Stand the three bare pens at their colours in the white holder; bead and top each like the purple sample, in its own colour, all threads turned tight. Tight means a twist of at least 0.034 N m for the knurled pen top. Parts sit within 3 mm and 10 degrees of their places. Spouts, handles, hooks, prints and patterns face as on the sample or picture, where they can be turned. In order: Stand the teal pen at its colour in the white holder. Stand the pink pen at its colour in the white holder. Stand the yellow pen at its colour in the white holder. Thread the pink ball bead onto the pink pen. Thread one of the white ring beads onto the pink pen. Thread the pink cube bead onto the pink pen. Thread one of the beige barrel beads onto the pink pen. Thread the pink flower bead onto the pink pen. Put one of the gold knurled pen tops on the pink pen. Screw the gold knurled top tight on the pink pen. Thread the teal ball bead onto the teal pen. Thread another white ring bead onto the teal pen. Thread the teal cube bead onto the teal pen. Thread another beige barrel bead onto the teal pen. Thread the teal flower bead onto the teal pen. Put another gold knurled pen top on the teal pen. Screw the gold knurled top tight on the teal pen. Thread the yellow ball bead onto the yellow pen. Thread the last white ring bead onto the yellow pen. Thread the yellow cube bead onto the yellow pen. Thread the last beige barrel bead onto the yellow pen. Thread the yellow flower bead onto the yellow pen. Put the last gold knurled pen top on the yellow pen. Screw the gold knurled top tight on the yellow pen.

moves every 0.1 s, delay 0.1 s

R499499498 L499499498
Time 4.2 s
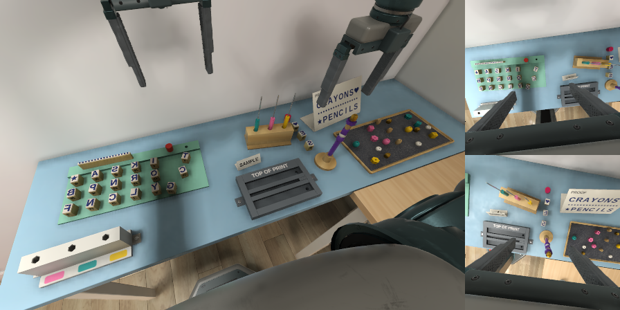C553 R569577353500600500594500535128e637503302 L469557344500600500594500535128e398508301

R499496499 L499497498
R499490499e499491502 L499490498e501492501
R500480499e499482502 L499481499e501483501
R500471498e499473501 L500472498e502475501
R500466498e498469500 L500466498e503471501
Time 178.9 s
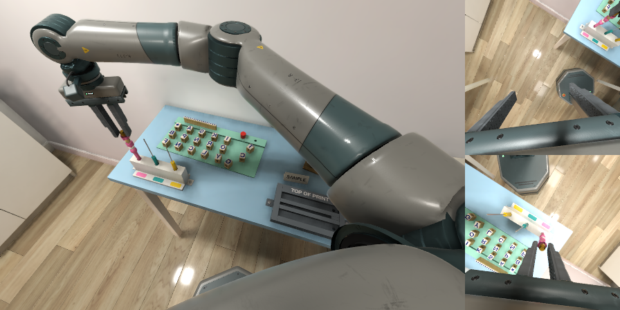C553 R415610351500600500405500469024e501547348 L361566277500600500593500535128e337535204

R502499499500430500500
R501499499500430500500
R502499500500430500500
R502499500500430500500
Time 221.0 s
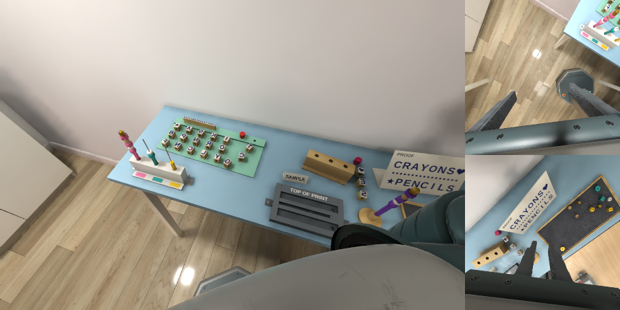C553 R659602313499600500540500408028e657545228 L360566277500600500594500535128e336535205

R572535461500511499500e493510476
R569543462500511498500e494515480
R566547463500511498500e495518486 Le500501500
R564550463500511499500e497520493 Le500500499
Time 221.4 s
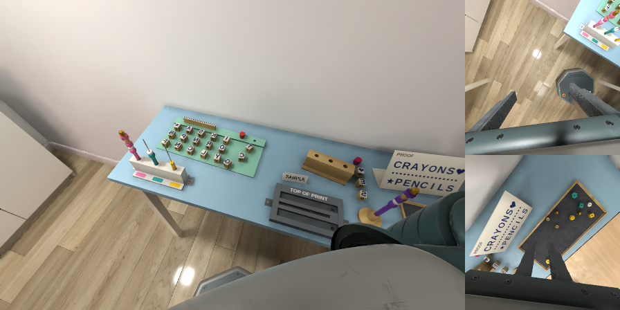C553 R683614301499600500528500404028e655550221 L360566277500600500593500535128e336535205

R563552463500511499500e500522500
R562553464500509499500e500523503
R561553465500507498500e503525511
R555553469500505498500e503526514
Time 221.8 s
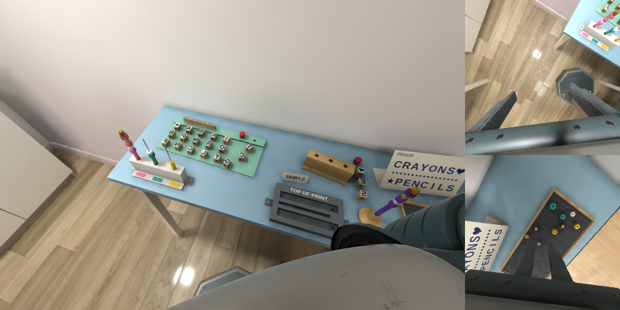C553 R701629290498600500518501402028e655555220 L360566277500600500594500535128e336535205

R546550474e504527518
R530543484499502499500
R517533492
R507520499
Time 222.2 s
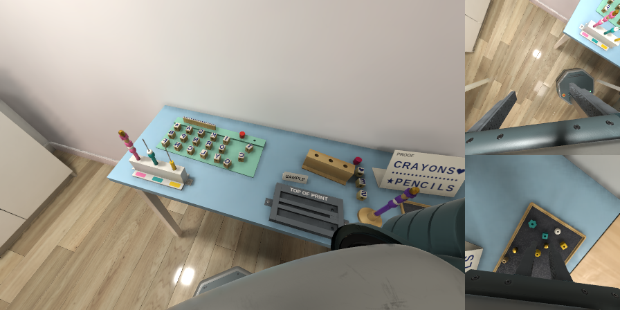C553 R717647280498600500513500401028e655565226 L360566277500600500594500535128e336535205

R502509500500500498500
hold
hold
hold
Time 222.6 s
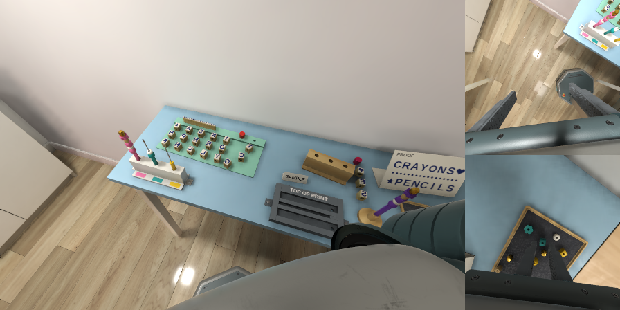C553 R718651280500600500513500401028e656566226 L360566277500600500593500535128e336535205

hold
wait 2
R498500500
hold
hold
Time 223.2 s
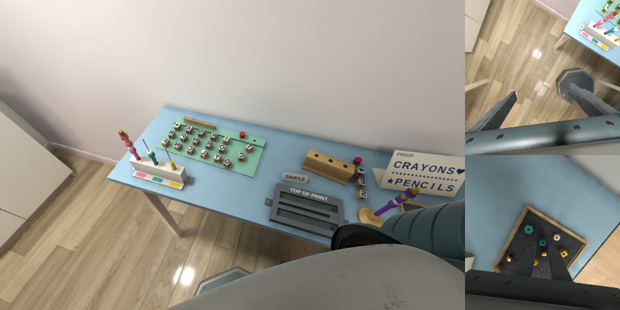C553 R718651280500600500513500401028e655566226 L360566277500600500593500535128e336535205

hold
hold
R500505499
R499510499
R499515499
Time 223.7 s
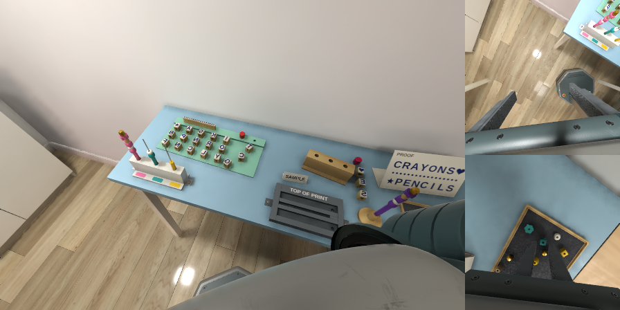C553 R718652280500600500513500401028e655567226 L360566277500600500593500535128e336535205

R500517499
R500514499
R500511499
hold
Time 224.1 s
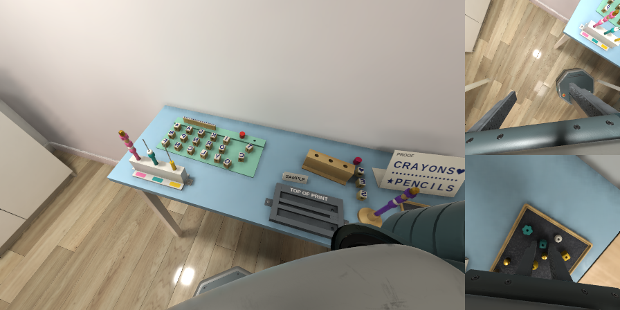C553 R718657280500600500513500401028e655569227 L360566277500600500594500535128e336535205

hold
hold
hold
R500500499500500500484
hold
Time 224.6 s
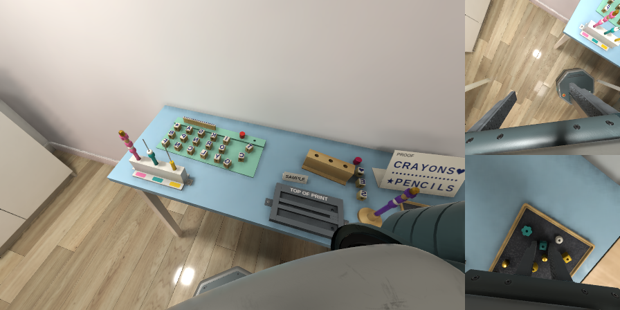C553 R718658280500600500513500401028e655570227 L360566277500600500593500535128e336535205

hold
R499499500500500500494
hold
hold
R500500499
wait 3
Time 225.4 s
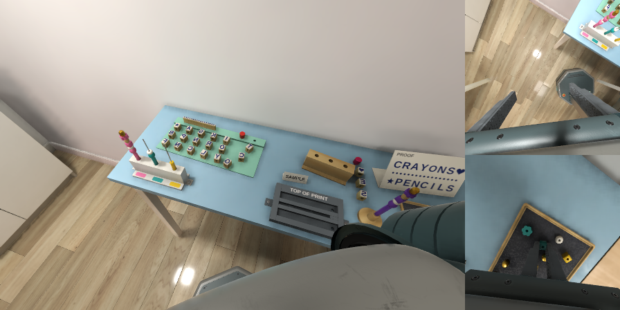C553 R718658280500600500513500401016e655570227 L360566277500600500593500535128e336535205

hold
R500489499
R498477500e500491494
R491460505500499500500e499481488
R480448513e499475486
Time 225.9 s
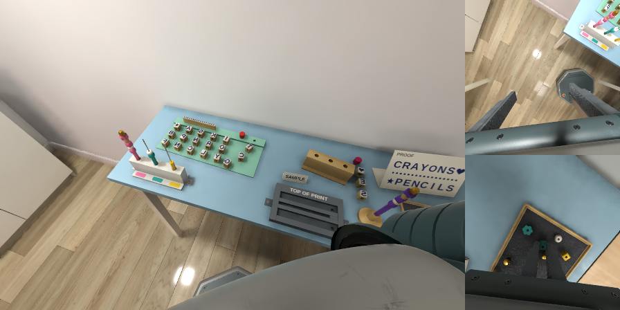C553 R717653281500600500513500401016e655567226 L360566277500600500593500535128e335535205

R465442522500497500500e499470485
R452441530500496501500e499471488
R443444536500494501500e499472491
R440445538500492501500e500475496
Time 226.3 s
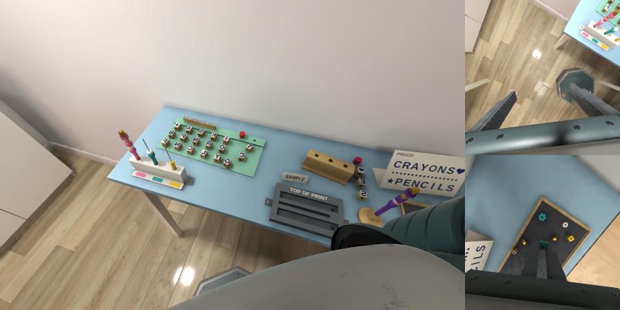C553 R704634290501600500517500401016e655557221 L360566277500600500593500535128e336535205

R439447538500491501500e502477502
R438447539500490501500e504481508
R437449539500489501500
R435451539500489501500
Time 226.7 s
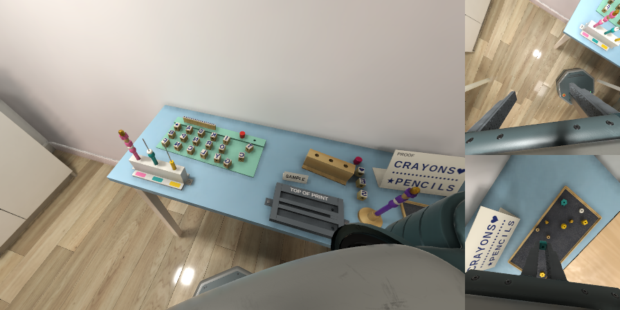C553 R684617302501600500527499404016e656550222 L360566277500600500593500535128e336535205

R433456540500489502500
R430460540500490502500e508488530
R427467541500490502500e509493538
R425473541500489501500e510498543
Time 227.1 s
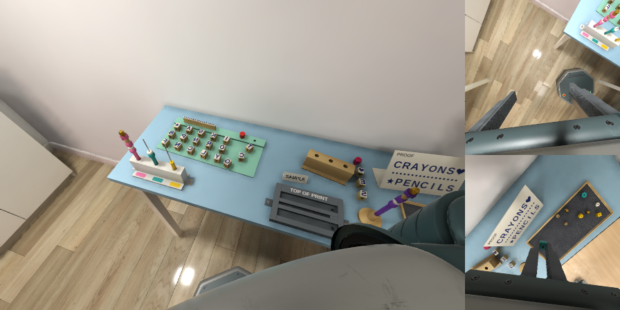C553 R665604314501600500537499407016e657545228 L360566277500600500593500535128e336535205

R422480541500489501500e509497551
R420486538500489501500e508499555
R417493530500490501500e506502554
R414496521501490501500
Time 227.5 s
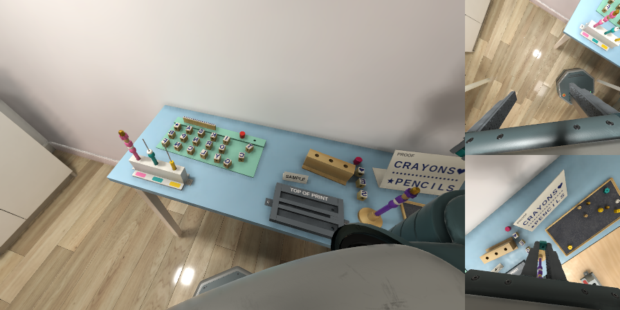C553 R636597328501600499549499413016e661544248 L360566277500600500593500535128e336535205

R412499514501490501500
R411499509500489501500
R410499508500489502500
R410499508500489502500
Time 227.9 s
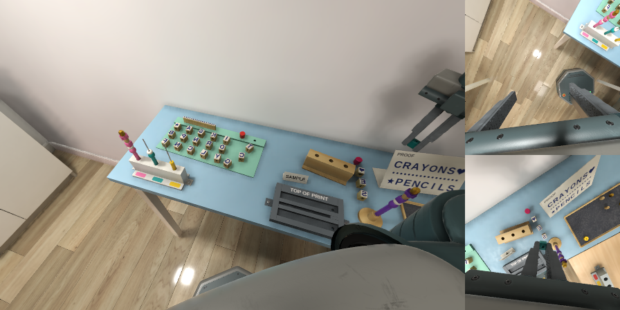C553 R611597332501600500558499419016e661544262 L360566277500600500593500535128e336535205

R410500509500489502500
R410500509500490501500
R410500508500490501500
R410499507499490501500e450511605 Le500500501
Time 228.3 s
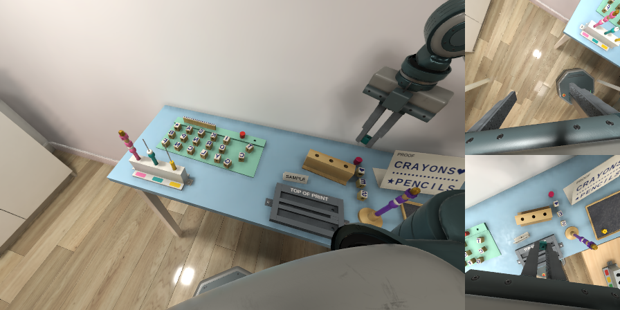C553 R582597335501600500567500426016e656546290 L360566277500600500593500535128e336535204

R410499507500489501500
R411499508500489501500
R411499508500489501500
R411499507500490501500e415503581
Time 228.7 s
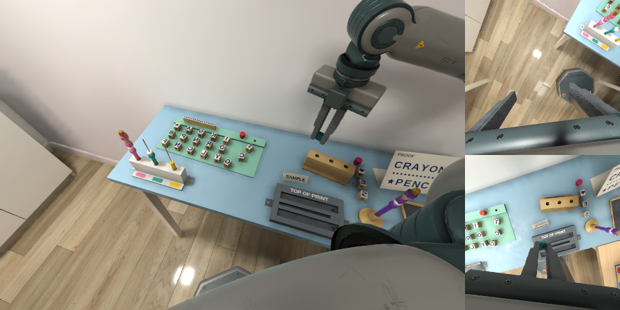C553 R549598337501600500577499436016e631551331 L360566277500600500593500536128e336535204

R411499507500490501500e412501570
R411499507500490501500e411489559 Le500500502
R411499507500489501500e410487549
R411499508501489501500e410490541
